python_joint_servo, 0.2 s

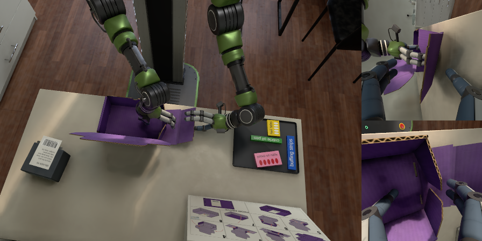R joints -37 21 60 -17 -95 -50, 478 82 36, 2 31 -95, 5 95 31, 97, tips 0 -57 145, 12 58 147, -12 57 147. L joints 26 13 55 36 -87 -121, 476 205 75, 6 -98 -17, -1 17 -98, 99, tips 0 59 145, 12 -57 147, -12 -58 147. Torso joints 758. Base. Camera 879 194 1034, -39 -3 -92, -12 99 2
right.servo_j([-0.646, 0.361, 1.048, -0.295, -1.660, -0.865])
right.gripper.move(0.097)
right.move_thumb(0.000, -0.057, 0.145)
right.move_index(0.012, 0.058, 0.147)
right.move_middle(-0.012, 0.057, 0.147)
left.servo_j([0.460, 0.234, 0.962, 0.634, -1.521, -2.109])
left.gripper.move(0.099)
left.move_thumb(0.000, 0.059, 0.145)
left.move_index(0.012, -0.057, 0.147)
left.move_middle(-0.012, -0.058, 0.147)
torso.move(0.758)
base.move(0.000, 0.000, 0.000)

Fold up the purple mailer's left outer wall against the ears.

right.servo_j([-0.632, 0.350, 1.034, -0.267, -1.603, -0.875])
right.gripper.move(0.101)
right.move_thumb(0.000, -0.061, 0.146)
right.move_middle(-0.012, 0.058, 0.146)
left.servo_j([0.459, 0.236, 0.963, 0.634, -1.523, -2.106])
left.move_thumb(0.000, 0.059, 0.146)
left.move_index(0.012, -0.058, 0.147)
left.move_middle(-0.012, -0.058, 0.146)
torso.move(0.756)
